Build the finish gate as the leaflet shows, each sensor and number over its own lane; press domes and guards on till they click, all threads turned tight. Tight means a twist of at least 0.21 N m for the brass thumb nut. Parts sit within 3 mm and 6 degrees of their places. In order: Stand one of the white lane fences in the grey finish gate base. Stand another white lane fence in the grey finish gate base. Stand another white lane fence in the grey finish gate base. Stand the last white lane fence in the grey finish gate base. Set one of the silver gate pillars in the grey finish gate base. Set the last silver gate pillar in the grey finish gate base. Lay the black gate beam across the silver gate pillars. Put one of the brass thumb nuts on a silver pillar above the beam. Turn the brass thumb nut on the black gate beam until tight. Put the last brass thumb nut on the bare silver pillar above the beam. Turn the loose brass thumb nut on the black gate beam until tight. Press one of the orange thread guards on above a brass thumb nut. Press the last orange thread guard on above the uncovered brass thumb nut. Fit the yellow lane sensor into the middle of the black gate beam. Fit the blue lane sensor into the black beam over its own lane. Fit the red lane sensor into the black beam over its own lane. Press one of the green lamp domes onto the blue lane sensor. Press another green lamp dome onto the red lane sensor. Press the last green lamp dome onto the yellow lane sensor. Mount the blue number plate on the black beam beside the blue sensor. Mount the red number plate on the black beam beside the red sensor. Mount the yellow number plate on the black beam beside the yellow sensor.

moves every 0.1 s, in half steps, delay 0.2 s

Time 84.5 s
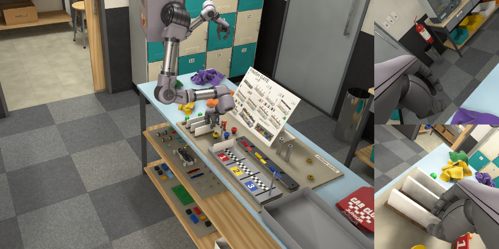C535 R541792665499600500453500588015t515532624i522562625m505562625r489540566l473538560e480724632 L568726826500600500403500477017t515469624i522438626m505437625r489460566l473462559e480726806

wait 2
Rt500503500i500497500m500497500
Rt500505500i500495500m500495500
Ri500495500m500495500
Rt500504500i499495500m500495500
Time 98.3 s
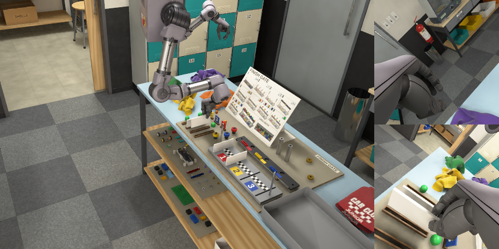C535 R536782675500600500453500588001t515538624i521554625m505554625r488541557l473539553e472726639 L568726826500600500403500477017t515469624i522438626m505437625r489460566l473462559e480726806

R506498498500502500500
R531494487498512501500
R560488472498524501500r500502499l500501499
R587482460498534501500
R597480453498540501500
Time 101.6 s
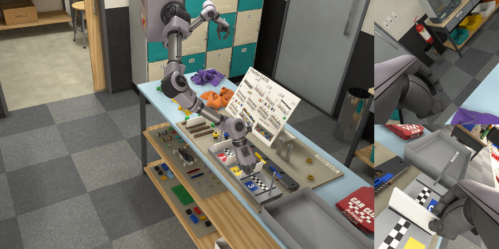C535 R575783566503598517551513415001t515538624i521554625m505554625r488544555l472540550e490692594 L568726826500600500403500477017t515469624i522438626m505437625r489460566l473462559e480726806

R499500498
R499500498
hold
hold
R501508502502498499500
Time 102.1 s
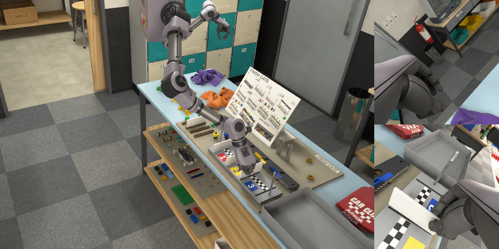C535 R575784566503599517551513415001t515538624i521554625m505554625r488544555l472540550e490692594 L568726826500600500403500477017t515469624i522438626m505437625r489460566l473462559e480726806

R501514504500496497500
R501514504499496498500
R502510499
R503504495
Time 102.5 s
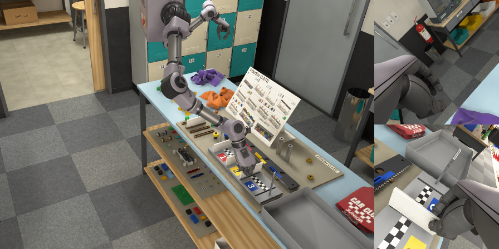C535 R575786567503599517553513416001t515538624i521554625m505554625r488544555l472540550e490695595 L567726826500600500403500477017t515469624i522438626m505437625r489460566l473462559e480726806

R502502493
R500502497497500497500
R498504501493500495500
R494504508486502496500
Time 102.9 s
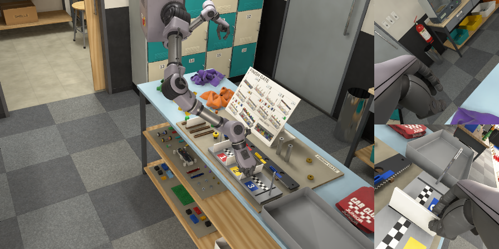C535 R576787565504599515553511416001t516538624i521555625m505553625r488544555l472540550e490696596 L568726826500600500403500477017t515469624i522438626m505437625r489460566l473462559e480726806

R494504511482502497500t500515495i499490496m500493497
R496506514482500500500
R500506513483500502500
hold
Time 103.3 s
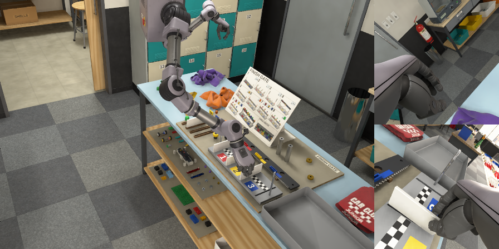C535 R575788567505600503553500415001t515538624i521554625m505554625r488544555l472540550e487700599 L568726826500600500403500477017t515469624i522438626m505437625r489460566l473462559e480726806

R500502503
hold
hold
R500506500
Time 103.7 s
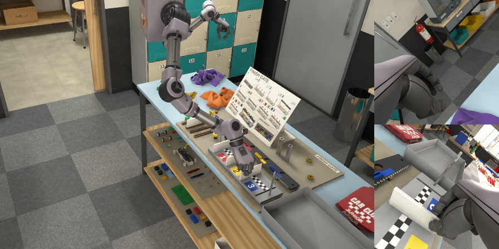C535 R575788568505600500553498415001t515538624i521554625m505554625r488544555l472540550e487703601 L568726826500600500403500477017t515469624i522438626m505437625r489460566l473462559e480726806

R500512500
R501510502
hold
hold
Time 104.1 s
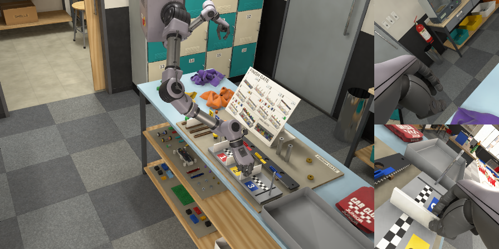C535 R575789568505600500553498415001t515538624i521554625m505554625r488544555l472540550e487704603 L568726826500600500403500477017t515469624i522438626m505437625r489460566l473462559e480726806

Rt501511496i499492497m500495498
Rt500504499i500497499m500498499
Rt500499500i500501500m500501500
hold
Ri500501500m500501500
Rt500499500i500501500m500501500
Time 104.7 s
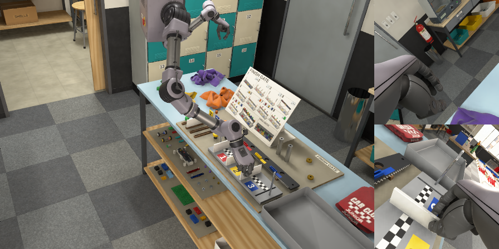C535 R575789568505600500553498415004t515536624i521556625m505555625r488544555l472540550e487704603 L568726826500600500403500477017t515469624i522438626m505437625r489460566l473462559e480726806

Rt500497500i500503500m500503500
Rt500494500i501506500m500507500r500499503l500499503
Rt500495500r500499505l500499504
Rt500498500r500499505l500499504
R500496500r500499505l500499505
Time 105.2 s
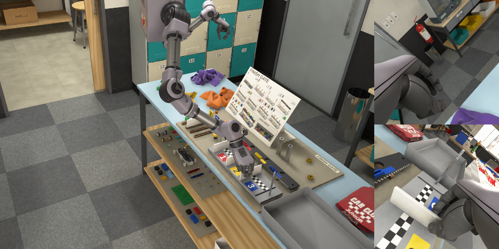C535 R575790568505600500553498415013t515532624i522560625m505560625r488543557l472540552e487704603 L568726826500600500403500477017t515469624i522438626m505437625r489460566l473462559e480726806

R500470500r500499505l500499504
R502446506498498501500r500498504l500499504
R512446535498492501500r500499503
R522464571501484502500
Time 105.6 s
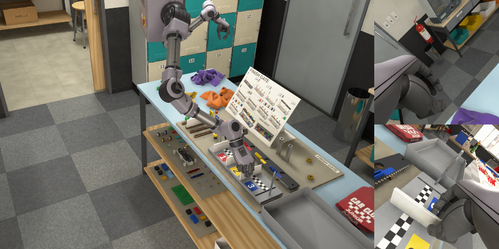C535 R575786568505600500553497415016t515531624i522562625m505562625r489541564l473538558e486698598 L568726826500600500403500477017t515469624i522438626m505437625r489460566l473462559e480726806

R530484596501480502500
R533496603500478500500
R533502609500476500500
R533502609501474502500
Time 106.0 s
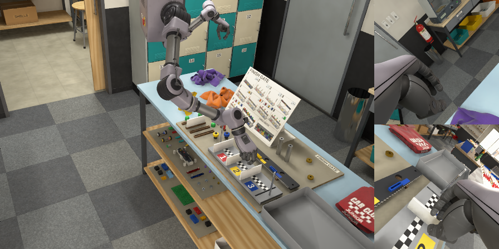C535 R580779584504600500562497422016t515531624i522562625m505562625r489541566l473538559e485702601 L568726826500600500403500477017t515469624i522438626m505437625r489460566l473462559e480726806

R529502610503470500500
R520502609502466499500
R509502611500456500500
R499502612500448500500
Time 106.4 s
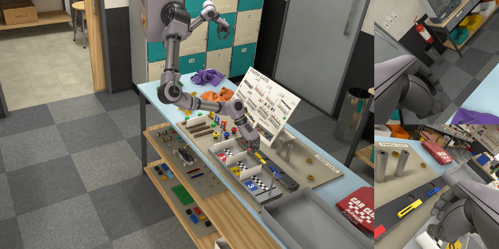C535 R586779608504600502577498437016t515531624i522562625m505562625r489541566l473538559e484715615 L568726826500600500403500477017t515469624i522438626m505437625r489460566l473462559e480726806

R485502611500438500500
R473502607501430502500
R462502604501422502500
R455502602501418502500
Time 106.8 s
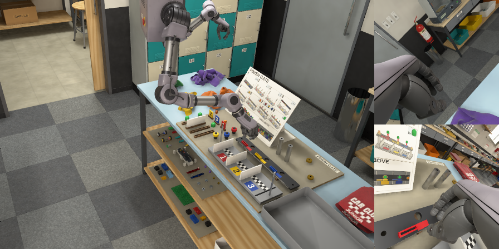C535 R583779635503600502598498480016t515531624i522562625m505562625r489541566l473538559e478721625 L567726826500600500403500477017t515469624i522438626m505437625r489460566l473462559e480726806

R445502595501414502500
R438500588501410502500
R429502580501406502500
R424502571501408502500
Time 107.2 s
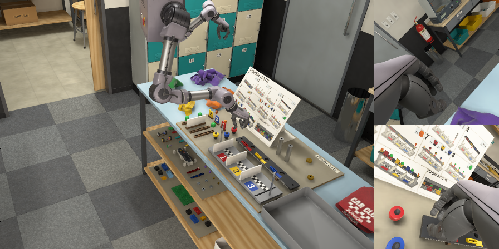C535 R574780653501600502594498535016t515531624i522562625m505562625r489541566l473538559e472720627 L568726826500600500403500477017t515469624i522438626m505437625r489460566l473462559e480726806

R416502565501406502500
R413502559501406502500
R412502554501404502500
R411500553500406503500
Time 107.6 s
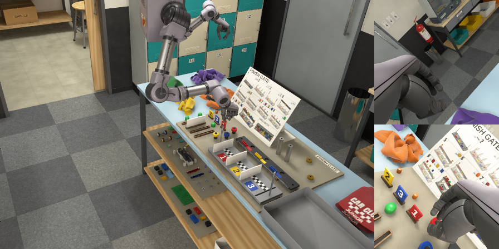C535 R555780670501600501543499590016t515531624i522562625m505562625r489541566l473538559e470719626 L568726826500600500403500477017t515469624i522438626m505437625r489460566l473462559e480726806

R411500553500408503500
R412504552500408503500
R430512542498426504500
R448516532500446506500
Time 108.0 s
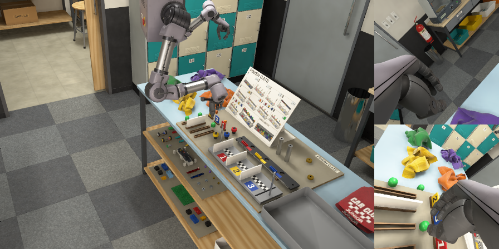C535 R537780681502600500477500597016t515531624i522562625m505562625r489541566l473538559e467725642 L568726826500600500403500477017t515469624i522438626m505437625r489460566l473462559e480726806

R471512515500472506500
R489506502
R499502498498498501500
hold
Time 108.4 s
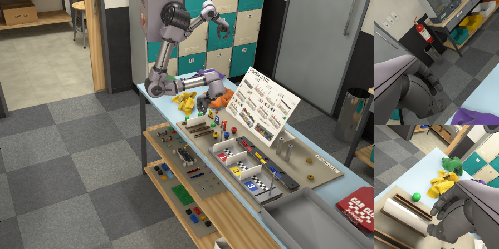C535 R530782685500600501453499588016t515531624i522562625m505562625r489541566l473538559e466728655 L568726826500600500403500477017t515469624i522438626m505437625r489460566l473462559e480726806

hold
R499518498
R499536498
R500542500
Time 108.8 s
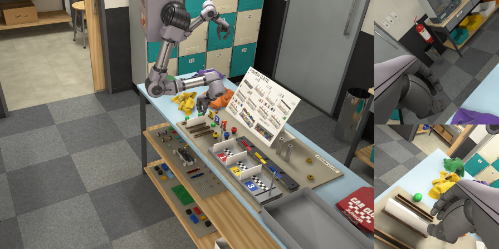C535 R530783685500600500453500588016t515531624i522562625m505562625r489541566l473538559e466728656 L568726826500600500403500477017t515469624i522438626m505437625r489460566l473462559e480726806

R500538500
R500522500
R499506498
hold
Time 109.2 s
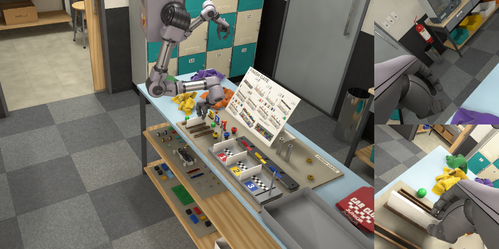C535 R530791685500600500453500588016t515531624i522562625m505562625r489541566l473538559e467728657 L568726826500600500403500477017t515469624i522438626m505437625r489460566l473462559e480726806

hold
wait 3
R501500502
hold
hold
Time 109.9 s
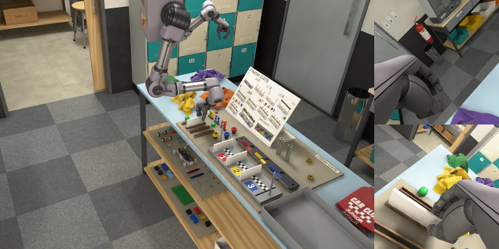C535 R530791685500600500453500588016t515531624i522562625m505562625r489541566l473538559e467728657 L568726826500600500403500477017t515469624i522438626m505437625r489460566l473462559e480726806

hold
Rt500503500i500496500m500497500
Rt500505500i500495500m500495500
Ri499495500m500495500
Rt500504500i499494500m500495500
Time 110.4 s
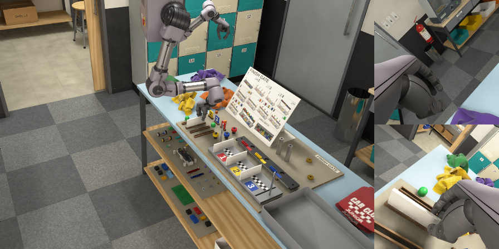C535 R530791685500600500453500588009t515535624i521559625m505559625r489541566l473538559e467728657 L568726826500600500403500477017t515469624i522438626m505437625r489460566l473462559e480726806

Rt500504500i499494500m500495500
Rt500504500i499494500m500495500
Rt500501499i500498499m500499499
Rt501508497i500496498m500497498r500500499l500500499
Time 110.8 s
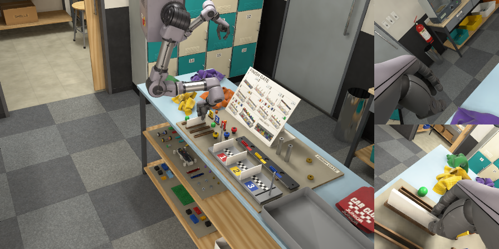C535 R530791685500600500453500588003t515536625i521554627m505554626r489541566l473538559e467728657 L568726826500600500403500477017t515469624i522438626m505437625r489460566l473462559e480726806

Rt502515495i499493497m500495497r500500497l500500497
Rt502519493i499491496m500493496
R502488499t502517494r500500497l500500498
R502468499i499490496m500492496r500500497l500500498
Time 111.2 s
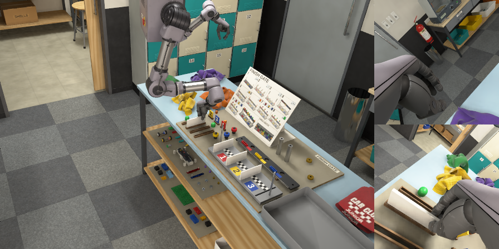C535 R530791685500600500453500588001t515538624i521554626m505554625r489541564l473538557e467728657 L568726826500600500403500477017t515469624i522438626m505437625r489460566l473462559e480726806

R500456500l500500498
R500454500r500500497l500500498
R500464500
R500482500m500493497r500501497l500501498
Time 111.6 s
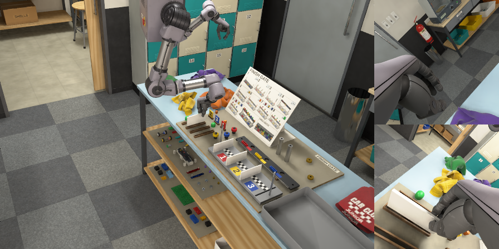C535 R530783685500600500453500588001t515538624i521554626m505554625r489541560l473538555e466728656 L568726826500600500403500477017t515469624i522438626m505437625r489460566l473462559e480726806

hold
hold
R500500500r500501498l500501498
B501496495
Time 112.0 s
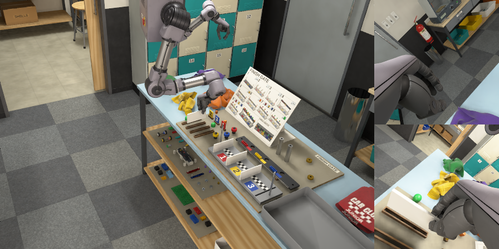C535 R530781685500600500453500588001t515538624i521554626m505554625r488542557l473539553e466728655 L568726826500600500403500477017t515469624i522438626m505437625r489460566l473462559e480726806

B505487482
B510474464
B514462448
B515456440
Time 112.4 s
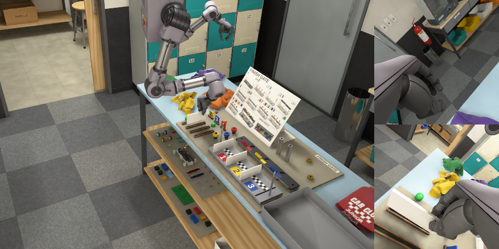C535 R531781677500600500458500591001t515538624i521554626m505554625r488542556l472540551e466728651 L576726816500600500402500483017t515469624i522438626m505437625r489460566l473462559e488726801

B515456439
B513462448
B510472461
B505487480
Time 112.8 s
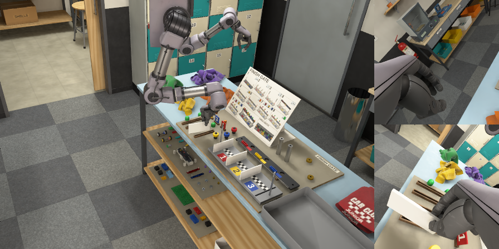C535 R533781647500600500475500597001t515538624i521554626m505554625r488542556l472540551e464728636 L603726776500600500400500501017t515469624i522438626m505437625r489460566l473462559e512726779

hold
hold
hold
hold
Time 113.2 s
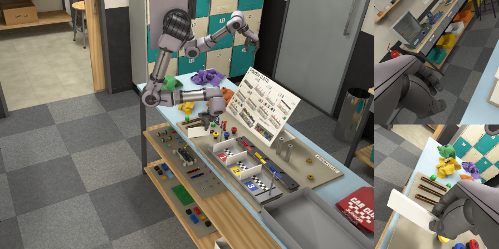C535 R532781645500600500477500597001t515538624i521554626m505554625r488542556l472540551e463728633 L605726772500600500400500503017t515469624i522438626m505437625r489460566l473462559e516726775

hold
R500466500
R502430499
R507406496500504500500
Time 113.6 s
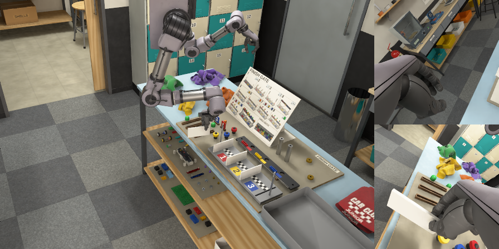C535 R532778645500600500477500597001t515538624i521554626m505554625r488542556l472540551e463728633 L605726772500600500400500503017t515469624i522438626m505437625r489460566l473462559e516726775

R519400492498512501500
R551420480500530503500
R582448466500546503500
R603474457498558504500
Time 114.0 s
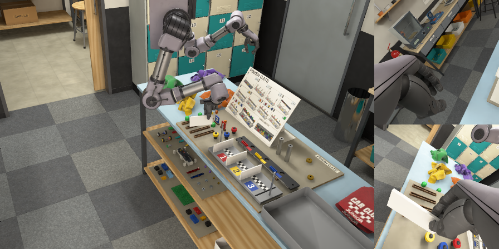C535 R540758642499600499492501600001t515538624i521554626m505554625r488542556l472540551e466728622 L605726772500600500400500503017t515469624i522438626m505437625r489460566l473462559e516726775

R611490454498566504500
R614500452498568501500
R609502449497566500500
R608500439497572503500
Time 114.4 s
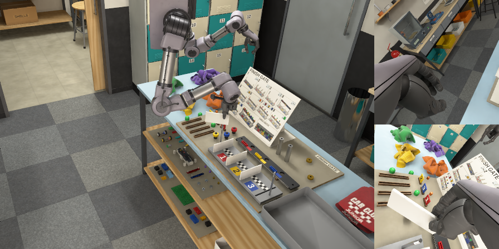C535 R563756633496600499538503592001t515538624i521554626m505554625r488542556l472540551e479726607 L605726772500600500400500503017t515469624i522438626m505437625r489460566l473462559e516726775

R599500431497576503500
R590500417497578503500
R581500410498580504500
R569500399500582503500
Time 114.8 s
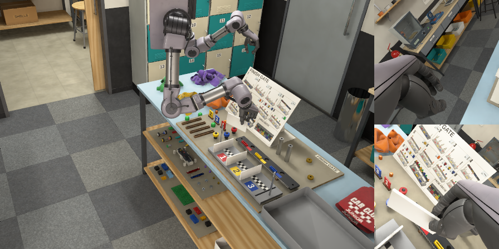C535 R581756620492600501576506564001t515538624i521554626m505554625r488542556l472540551e489725603 L605726772500600500400500503017t515469624i522438626m505437625r489460566l473462559e516726775

R559500391500586503500
R543500384498584504500
R532500380500582503500
R516500375500580503500
